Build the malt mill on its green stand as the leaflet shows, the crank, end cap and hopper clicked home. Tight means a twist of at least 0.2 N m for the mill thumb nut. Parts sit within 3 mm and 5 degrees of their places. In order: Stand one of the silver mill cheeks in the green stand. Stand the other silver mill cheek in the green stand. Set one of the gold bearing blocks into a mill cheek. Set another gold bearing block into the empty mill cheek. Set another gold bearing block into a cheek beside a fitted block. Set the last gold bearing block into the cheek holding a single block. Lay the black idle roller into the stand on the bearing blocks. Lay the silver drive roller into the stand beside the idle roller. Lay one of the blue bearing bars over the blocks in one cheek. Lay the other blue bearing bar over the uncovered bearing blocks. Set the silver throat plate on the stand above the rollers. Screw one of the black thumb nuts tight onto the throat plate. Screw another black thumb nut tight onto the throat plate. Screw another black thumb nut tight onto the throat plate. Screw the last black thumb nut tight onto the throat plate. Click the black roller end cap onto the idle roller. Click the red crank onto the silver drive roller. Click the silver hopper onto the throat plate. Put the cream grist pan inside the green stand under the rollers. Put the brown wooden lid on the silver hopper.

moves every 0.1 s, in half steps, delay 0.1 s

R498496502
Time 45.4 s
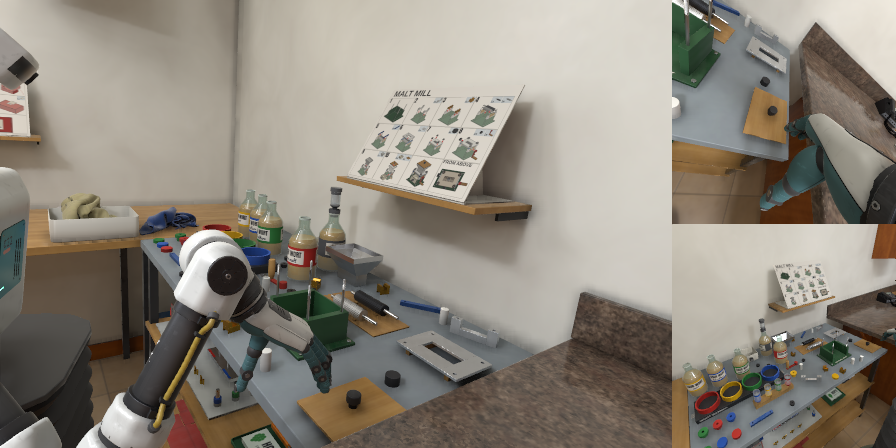C513 R486591391500600500596500528096t515488623i521606624m504606625r487607622l472604602e432603344

R497496510508506504500
R495496520521514511500
R494492534533524520500
R495488546546532530500
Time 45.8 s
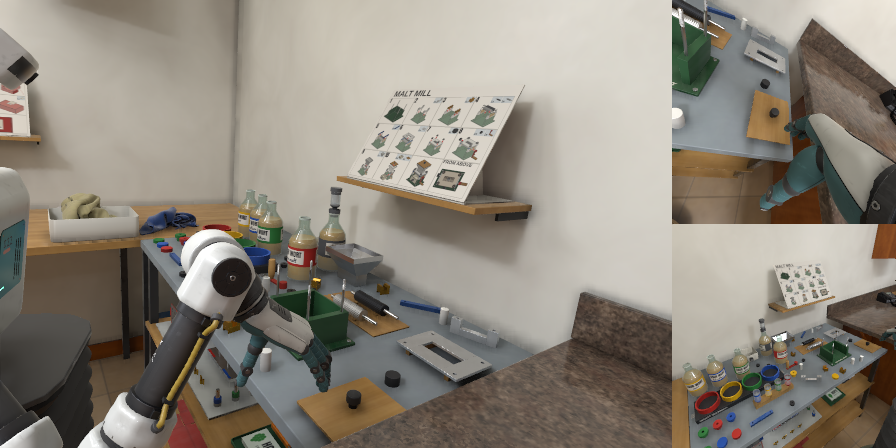C513 R485591395493599513598504520096t515488623i521606624m504606625r487607622l472604602e433603344

R495484552550538535500
R495482552552540539500
R495478548550540541500
R494476544549542545500
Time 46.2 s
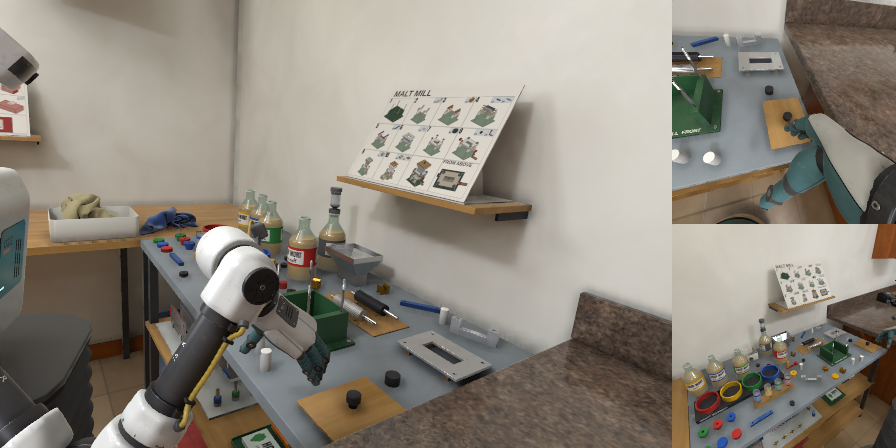C513 R484588405479587544597523501096t515488623i521606624m504606625r487607622l472604602e434602347

R496474540545540546500
R498474536541538546500
R498476530532530540500
R497480522524524531500
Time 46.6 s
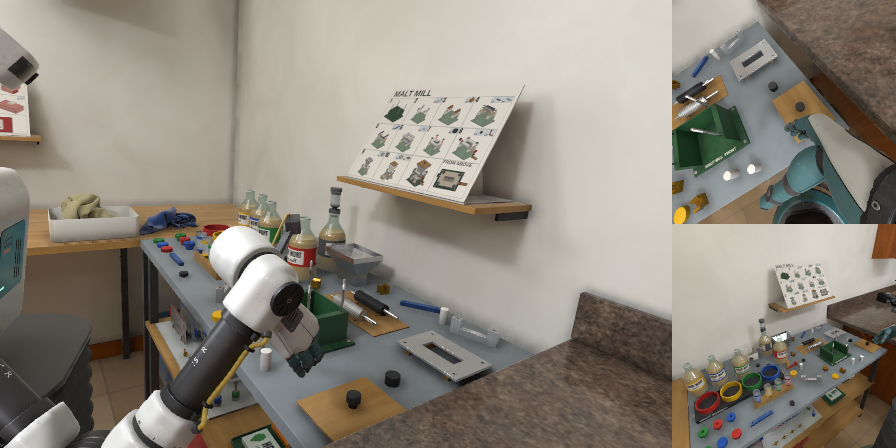C513 R484583413472562574584553488096t515488623i521606624m504606625r487607622l472604602e436601349

R497486512513514519500
hold
R498496502
hold
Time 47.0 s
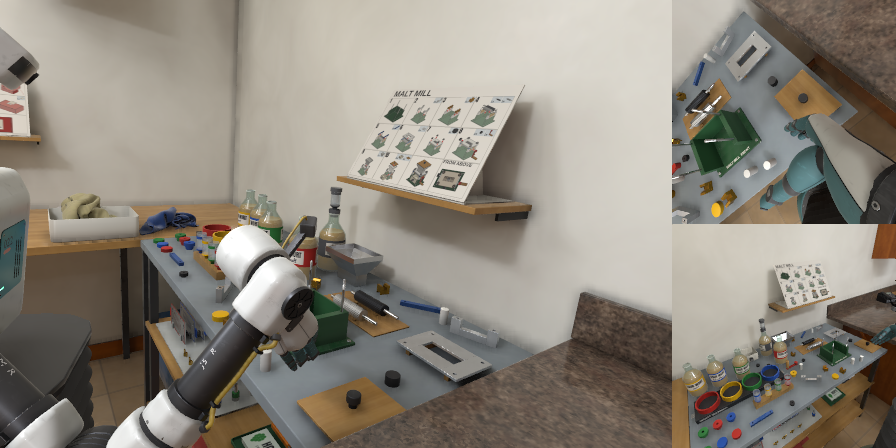C513 R484581416472552581576563486096t515488623i521606624m504606625r487607622l472604602e436600350

hold
hold
hold
R496496502
R494494502
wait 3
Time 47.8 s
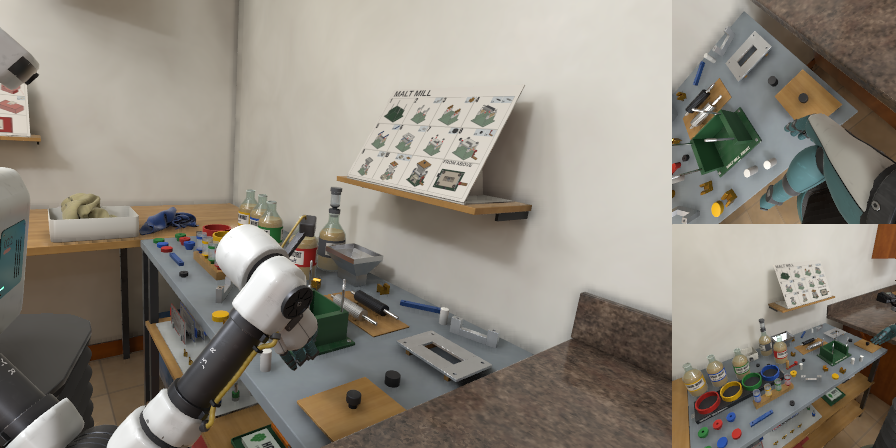C513 R483580416472552581576563486096t515488623i521606624m504606625r487607622l472604602e436600350

hold
B499500506
B498500515
B496500526
B494500537
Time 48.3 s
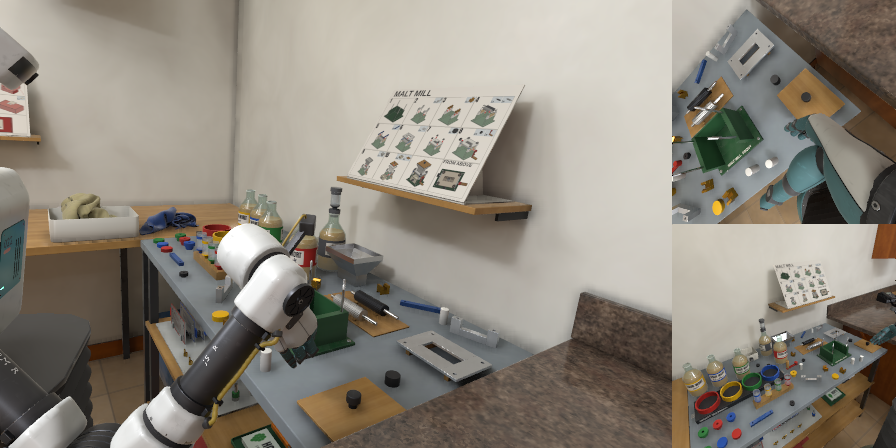C513 R482580419469552580576563488096t515488623i521606624m504606625r487607622l472604602e438600353

B493500547
B492500556
B490500564
B489500570
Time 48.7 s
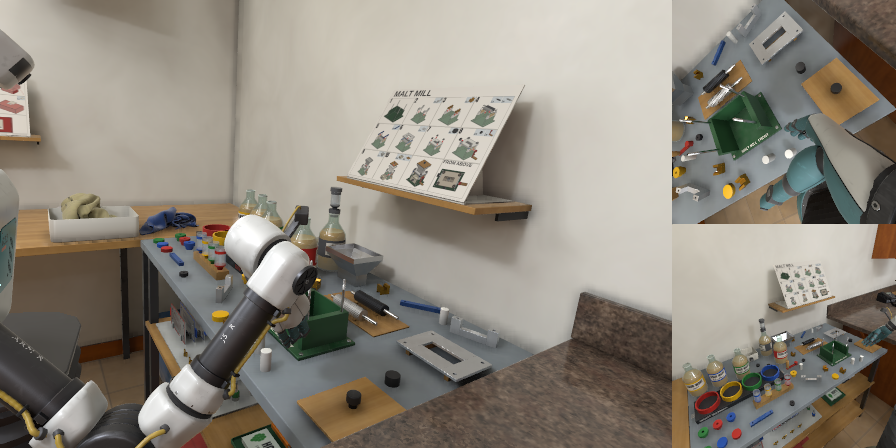C513 R475580437458552574577563500096t515488623i521606624m504606625r487607622l472604602e441600367

B489500574
B488500577
B488500580
B488500579
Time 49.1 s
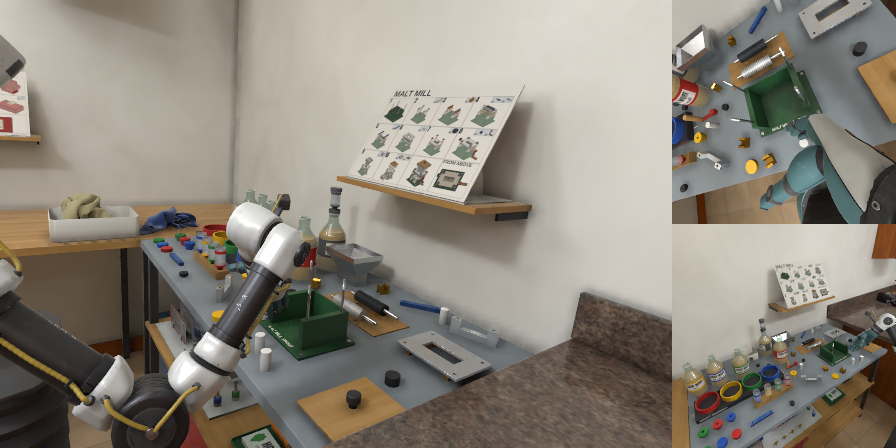C513 R461580459444552565576563515096t515488623i521606624m504606625r487607622l472604602e442600381

B488500579
B489500576
B489500571
B490500564
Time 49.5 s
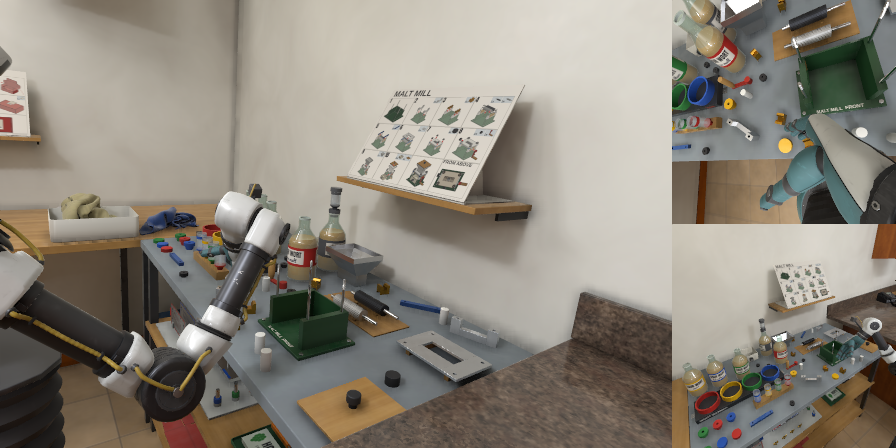C513 R437580483429552548570563534096t515488623i521606624m504606625r487607622l472604602e438600405

B491500557
B493500548
B494500538
B496500528
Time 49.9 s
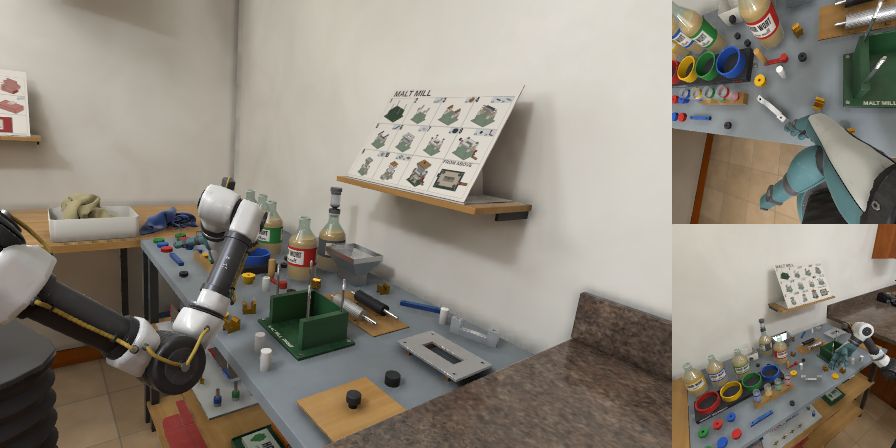C513 R421580494423552537564563544096t515488623i521606624m504606625r487607622l472604602e434600414

B498500517
hold
hold
hold
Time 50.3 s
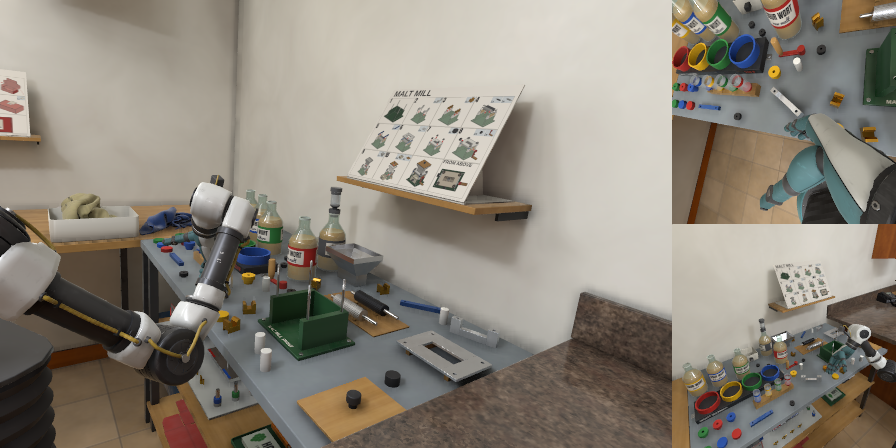C513 R414580497421552533561563547096t515488623i521606624m504606625r487607622l472604602e432600419

hold
R496494498
R496482498e500486498
R496464498e498466496
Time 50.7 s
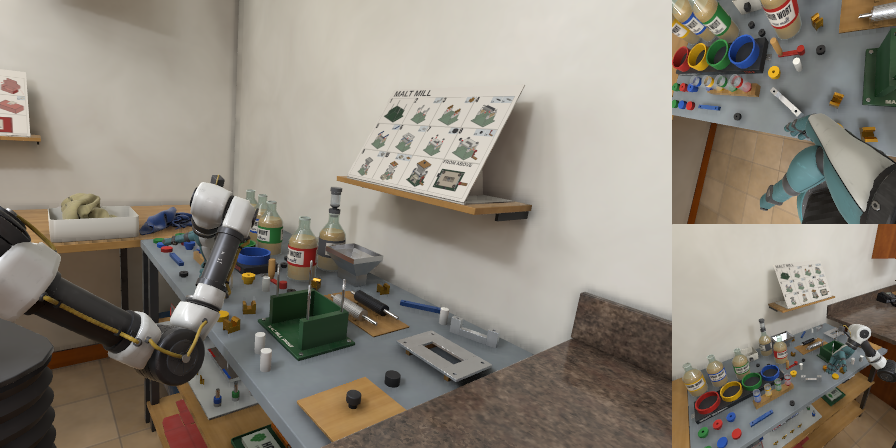C513 R414580497421552533561563547096t515488623i521606624m504606625r487607622l472604602e432600419

R498450498e496452492
R498456498e493454490
R498474500e493468490
R498492502
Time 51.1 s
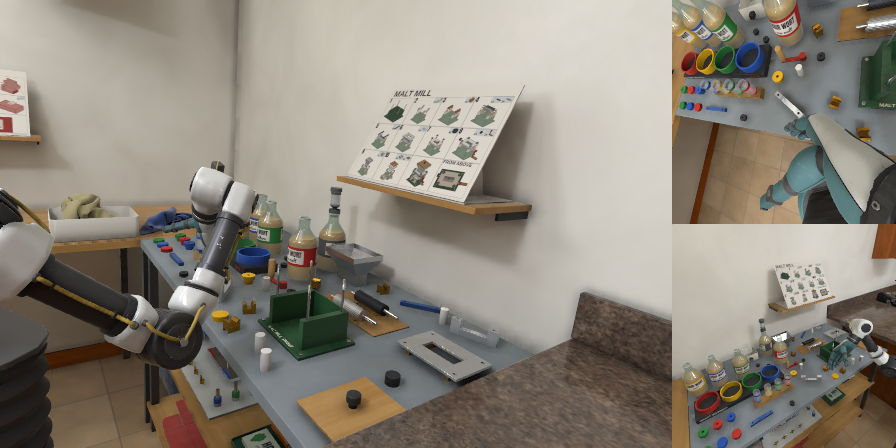C513 R414571497421552533561563547096t515488623i521606624m504606625r487607622l472604602e431591418

hold
hold
hold
R496494498
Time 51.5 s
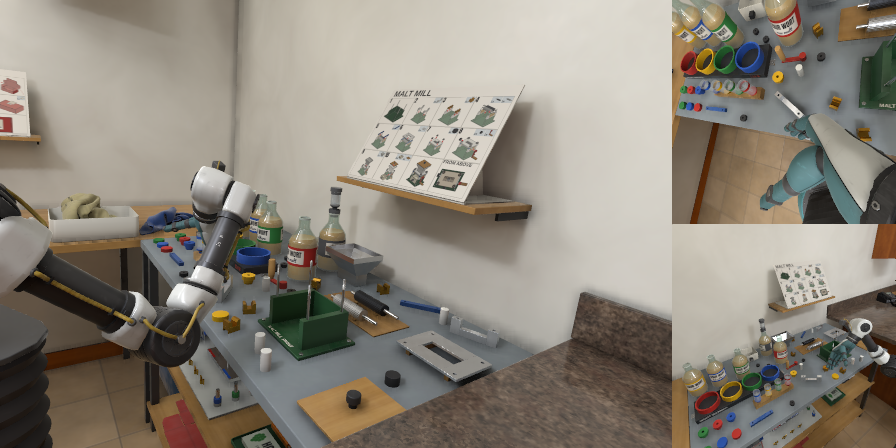C513 R415572497421552533561563547096t515488623i521606624m504606625r487607622l472604602e431591418

hold
hold
Ri501500500m501500500r500484501l500495502
Ri502500500r500456492l502471507
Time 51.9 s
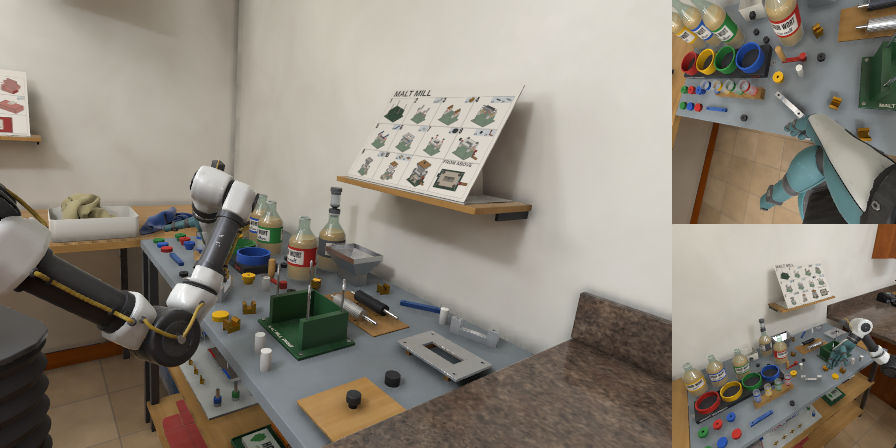C513 R414572497421552533561563547096t515488623i521606624m504606625r487606622l472604602e431591418

Rm502500500r502438465l506442491
Ri502500500r503451448l507441464
Rr503477457l505466455
Rr501496479l501493468
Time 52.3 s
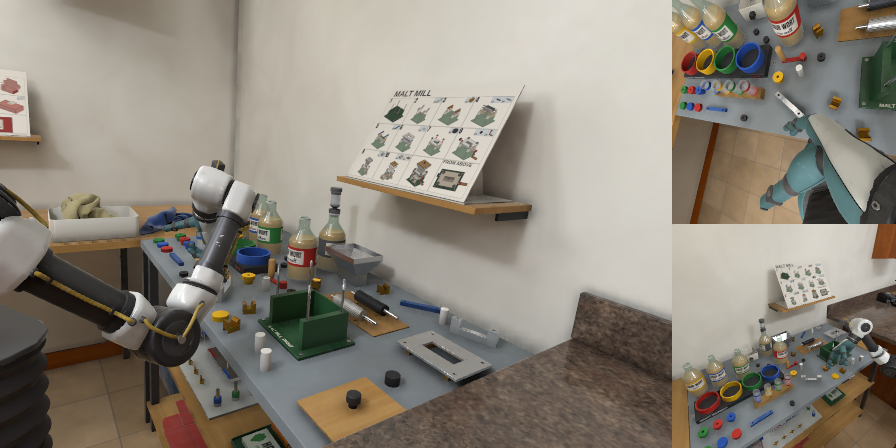C513 R414572497421552533561563547096t515488623i523605624m506606625r490540581l479540584e431591418

Rl500501486
Rt500503501i500496501m500496500r500501496l500500494
R502494508496510508500t500512501i500485501m500488500
R509490518491522519500m500488500
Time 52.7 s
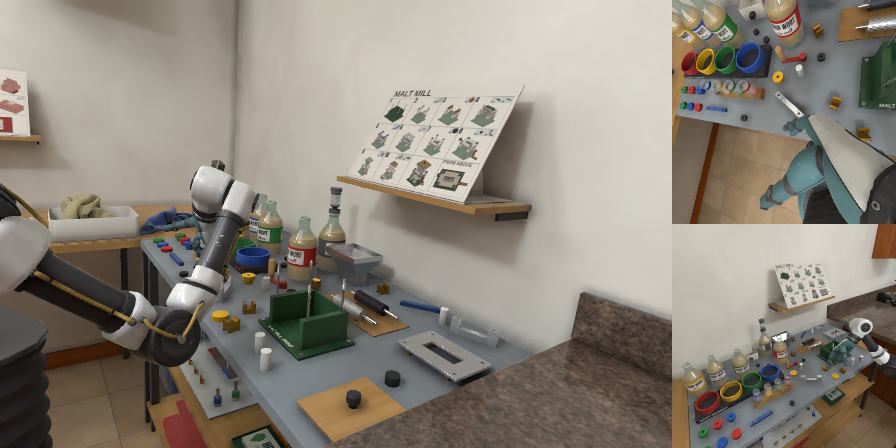C513 R415572497421552533561564547096t515489623i524603625m506604625r490540568l479539560e431591418

R516488529484538531500t500513500i500489500m500488500
R522486539480548541500t500511500i500489500m500488500
R526488543476554545500t500513500i500488500m500488500
R528490543475556547500t500514500i500489500m500488500
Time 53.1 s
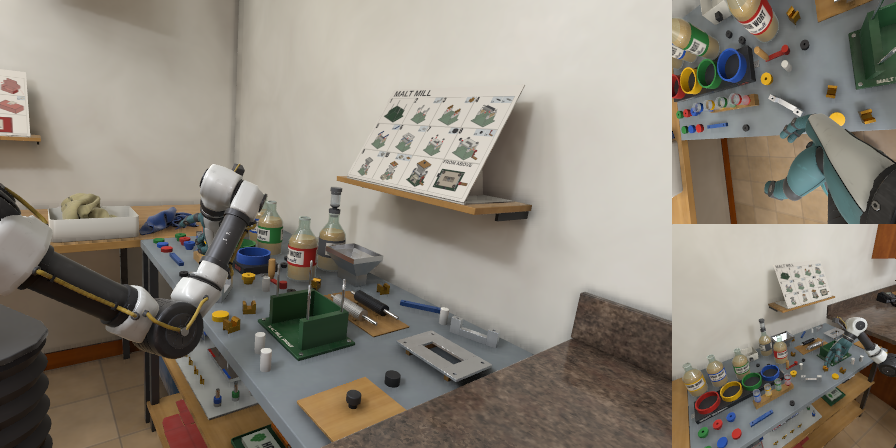C513 R418570504422538549554581524066t515506624i524585626m506588625r490540567l478539560e431588420

R528494541472558546500t500512500i500488500m500488500
R528498537472556546500t500510500i500495500m500488500
R526502535470556544500t500507500i500494500m500495500
R526506533468556544500t500502500m500496500
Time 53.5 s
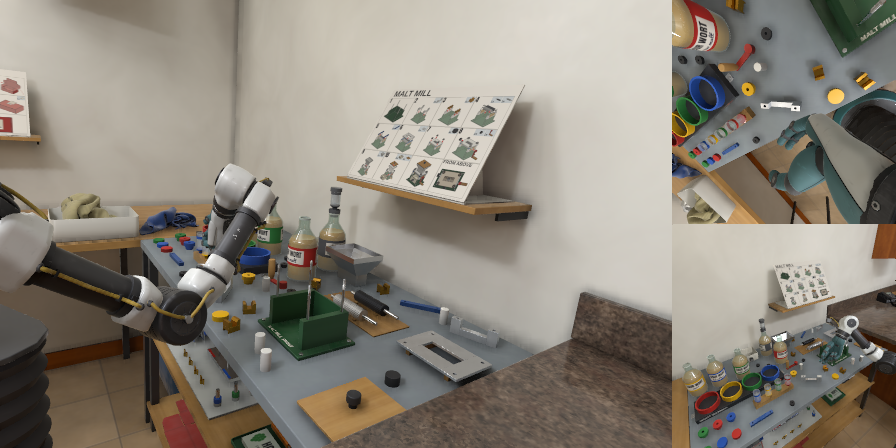C513 R425569513435526571528596490038t515520624i524573626m506573625r490540567l478539560e431584425

R524510531468554544500t500499500i500499500m500499500
R524514529466554544500t500505499i500496499m500495499r500500499
R521518527464556542500t500502500i500499500m500499500
R519520523464554540500t500505499i500497499m500498499
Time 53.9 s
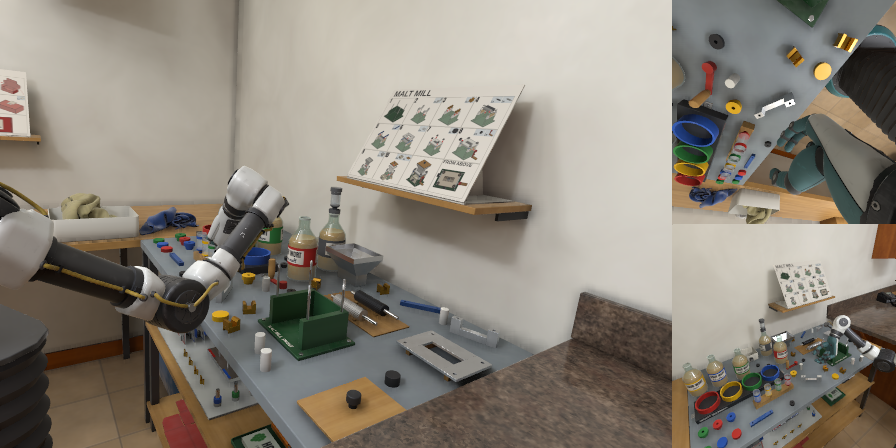C513 R432572521459529587485592463030t515524624i524569625m506569625r490540566l478539560e431579430

R515524519462554540500t500499500i500501500m500501500
R513526517460554540500
R509530514458554538500
R507532512458554536500
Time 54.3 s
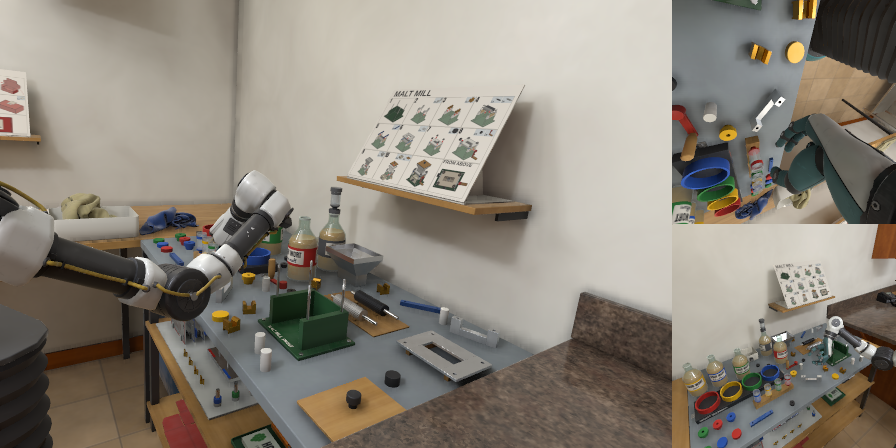C513 R436579525482545588447570453032t515523624i524570625m506570625r490540566l478539560e430575434

R500536508456554536500
R498538504456554536500
R494540500454552535500
R492540496452552533500
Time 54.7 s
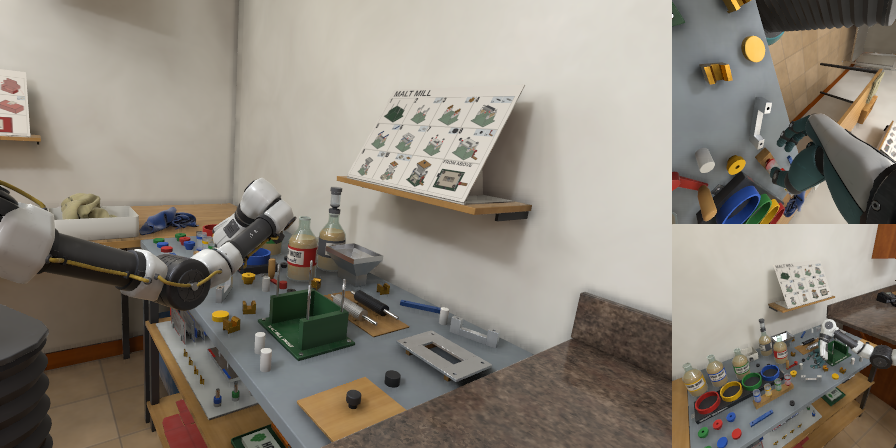C513 R437588525498567574416539462032t515523624i524570625m506570625r490540566l478539559e429572437

R486538495451550529500
R482540493449550529500
R477538491451546527500
R477536489453544523500
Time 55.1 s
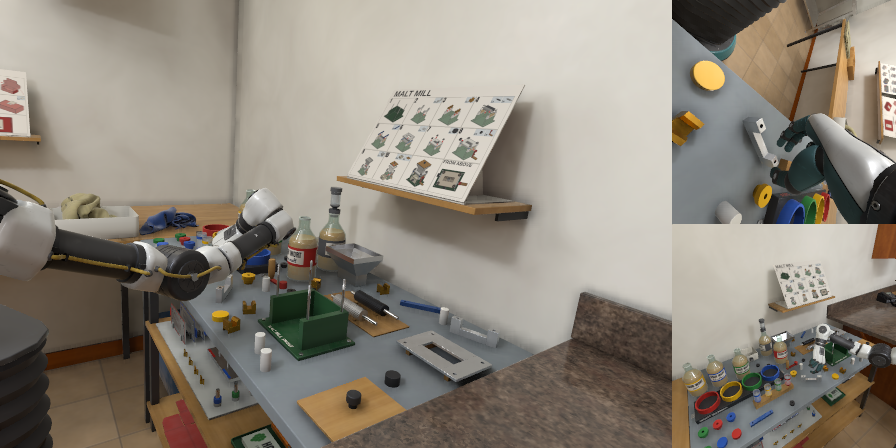C513 R435597523502588547402511484032t515523624i524570625m506570625r490540566l478539559e427569440

R479528489461534516500
R483518491471526512500
R488508493482516507500
R494502494
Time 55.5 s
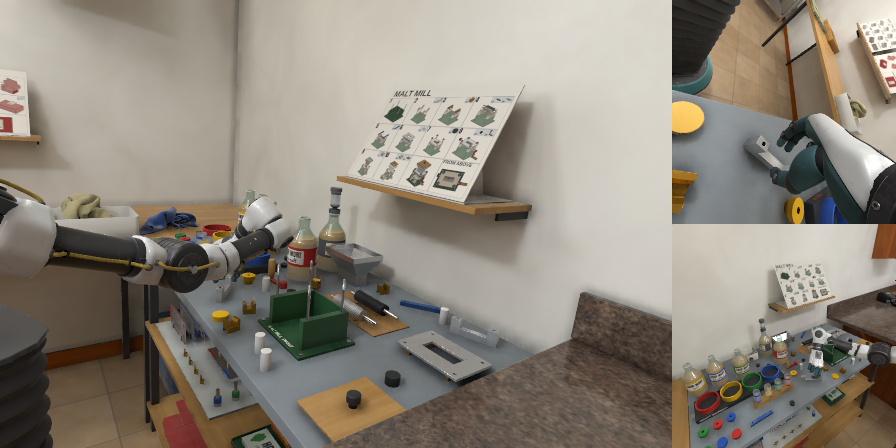C513 R432603521501596526400500502032t515523624i524570625m506570625r490540566l478539559e426567442

hold
hold
hold
R494516504502498500500
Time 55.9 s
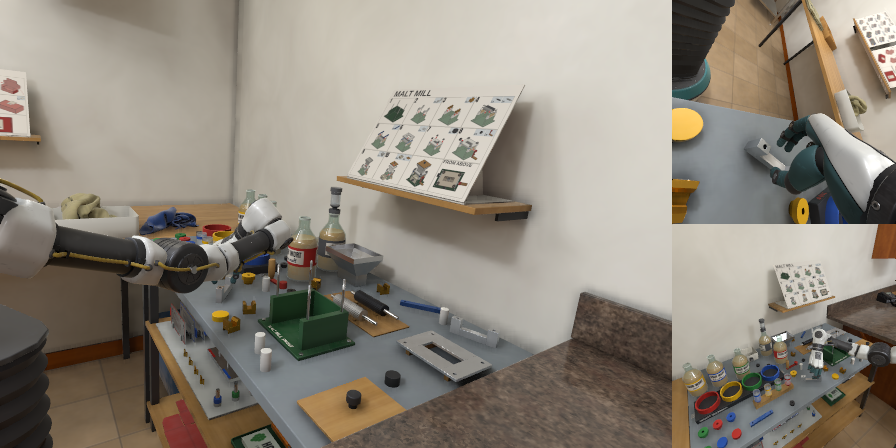C513 R432603521501597526400500503032t515523624i524570625m506570625r490540566l478539559e426567442

R492538508
R491548511
R494540508t500504500i500496500m500496500
R496522506
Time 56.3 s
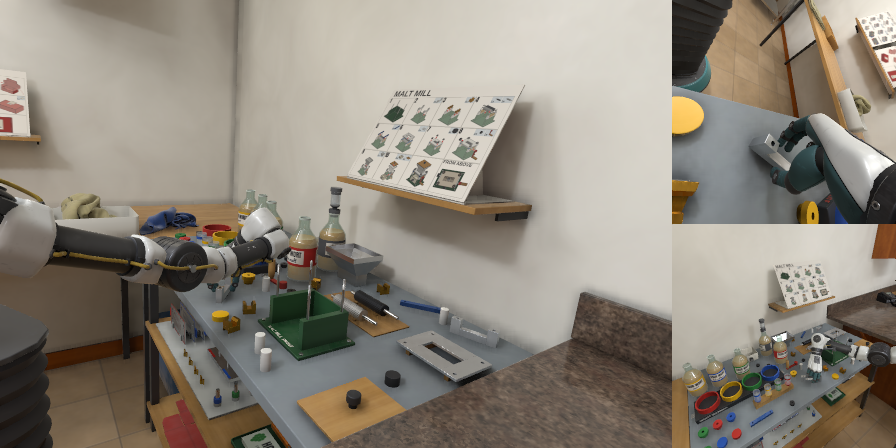C513 R431611523500596526400500502031t515524624i524569625m506569625r490540566l478539559e426566442

Ri500496500m500496500
Rt500503500i500496500m500496500
Rt500503500i500496500m500496500
Ri500496500m500496500
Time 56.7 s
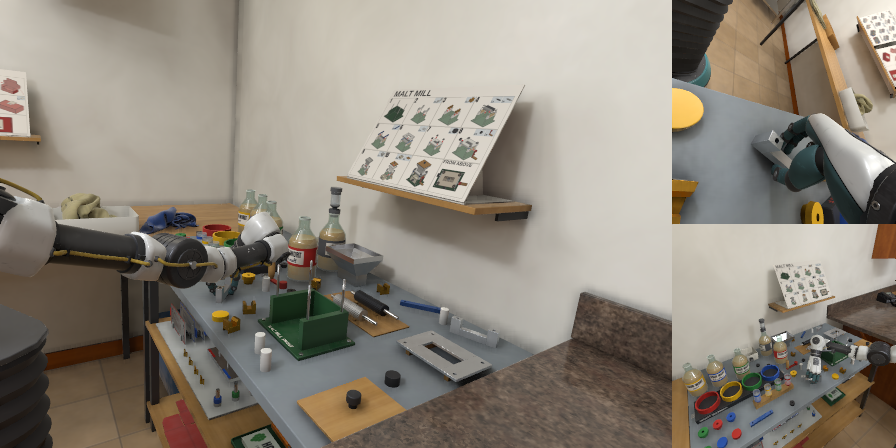C513 R431612523500596526400500502022t515528624i524565625m506564625r490540566l478539559e426565443

Rt500503500i500495500m500496500
Rt500503500i500495500m500496500
Rt500503500i500495500m500496500
Rt500503500i500495500m501500500
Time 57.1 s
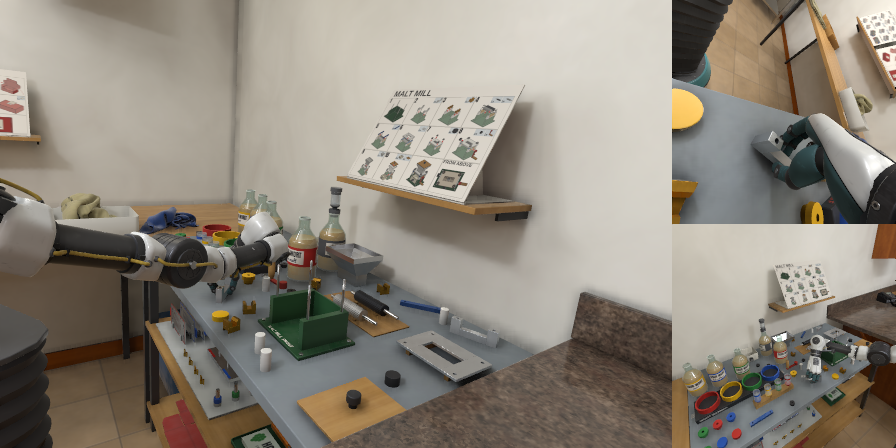C513 R431612523500596527400500502014t515531624i524559626m506560625r490540566l478539559e426565443

Rt499500500i500499500m501500500
Rt500508498i499496498m500496498r500500499l501500499
Rt501517494i498492496m499492496r500500497l501500497
Rt502522492i498489496m499489495
Rr500500497l501500497
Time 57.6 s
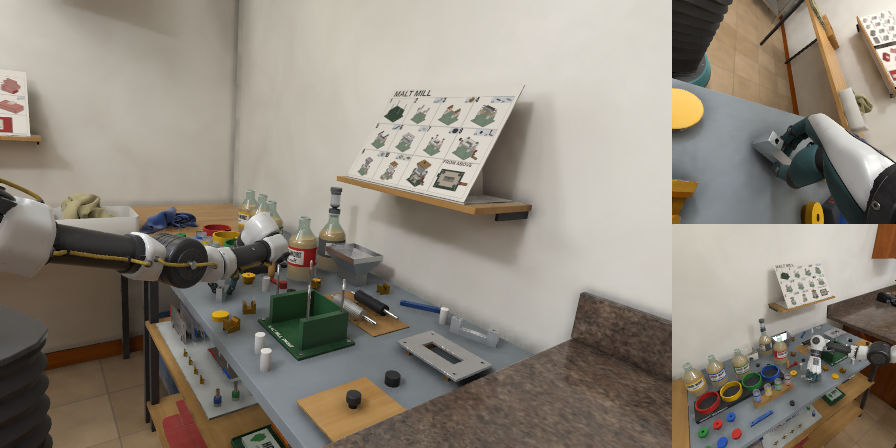C513 R431612523500596526400500502011t515533624i524559625m506559625r490540564l479539558e426565443

Ri498489496r500500497l501501497
hold
Rr500500497l500500498
Rr500500497l500500498
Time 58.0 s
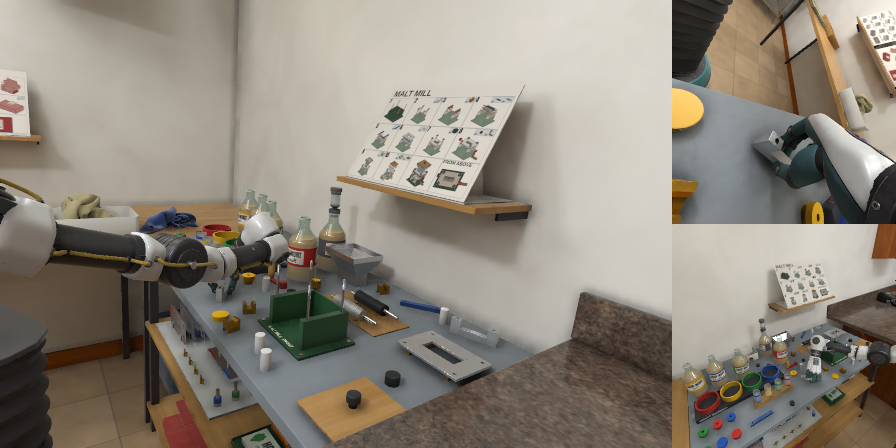C513 R431612523500596526400500502011t515533624i523558625m506559625r491540561l480540554e426565443

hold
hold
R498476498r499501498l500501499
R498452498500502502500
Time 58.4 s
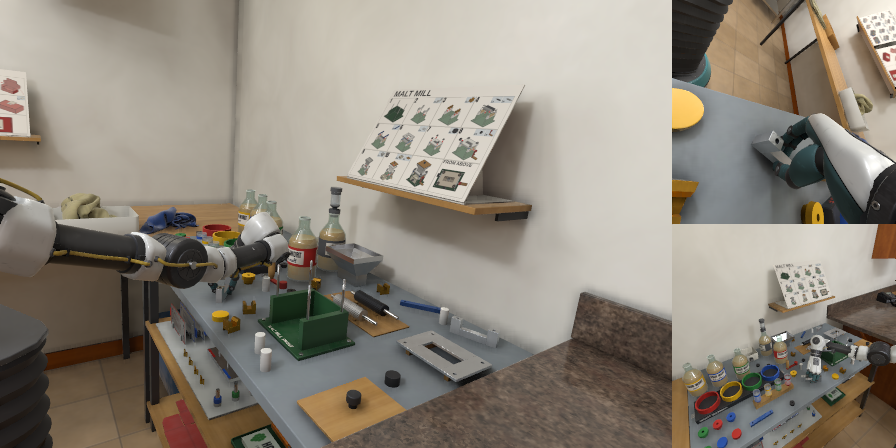C513 R431612523500597526400500502011t515533624i523558625m506559625r491540558l479540552e426565443

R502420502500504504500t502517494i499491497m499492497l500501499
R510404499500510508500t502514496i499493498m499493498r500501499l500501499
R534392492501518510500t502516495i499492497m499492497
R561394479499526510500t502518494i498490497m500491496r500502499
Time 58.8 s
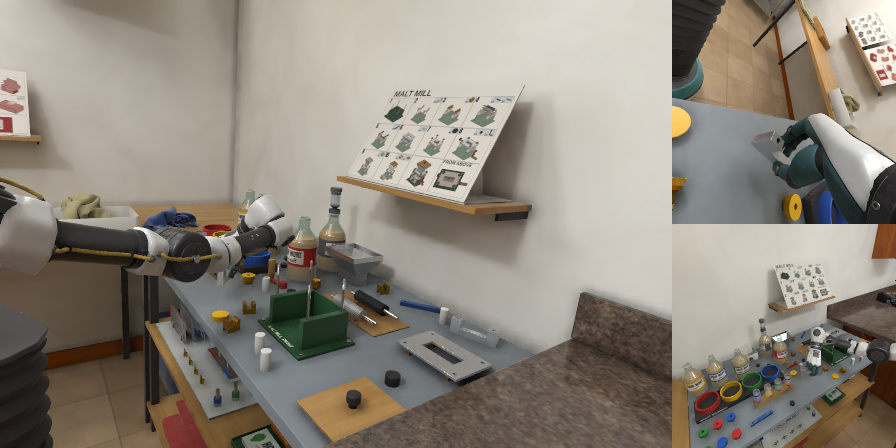C513 R433598524498596526400496506011t515533624i524559625m506559625r490541557l478541551e427562443

R586404463498530508500t502521493i498489496m500490495
R598422453500534504500i498488495m500493496
R603436442500536502500t502521493i497486495m499490496
R603442438500536500500i497486495
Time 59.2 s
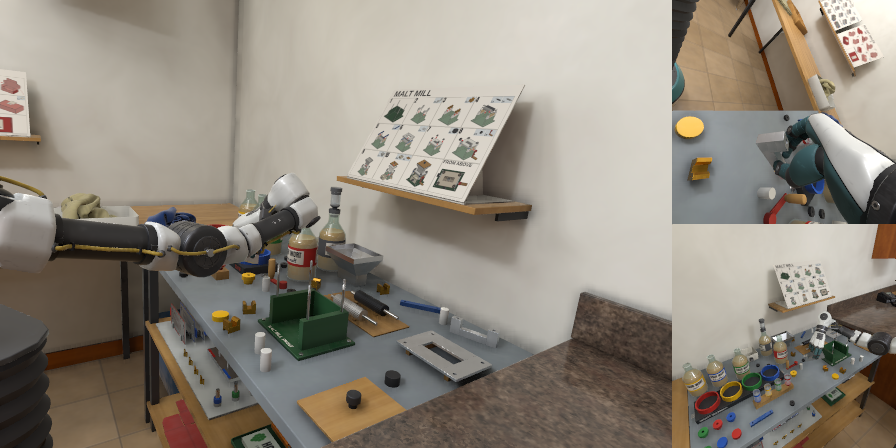C513 R450581516499596527404492527009t514534624i524559625m507558625r490543556l478541551e436557438

R598446433500534500500
R596446427500534498500
R594448419500534498500t505520492m499490494
R589448415500534498500
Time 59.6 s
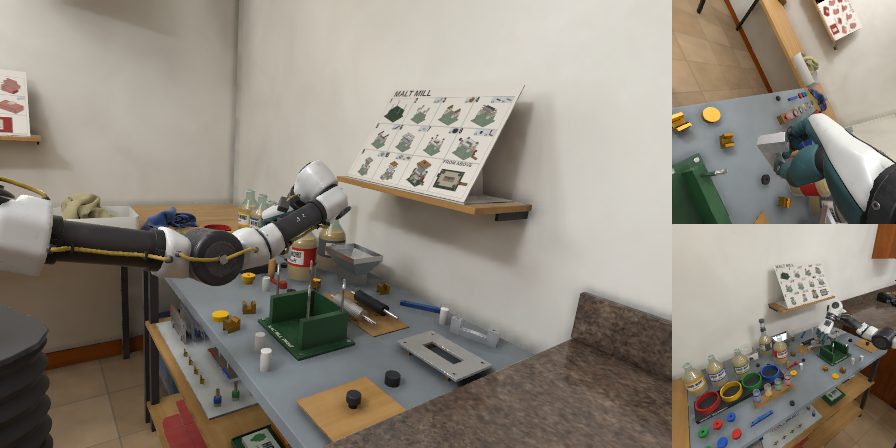C513 R473569501506596526415492552009t514534624i523559626m506557626r490543556l478541551e449556425

R583450409500534498500
R579450404500534496500
R573452398500534494500
R566458394498534494500
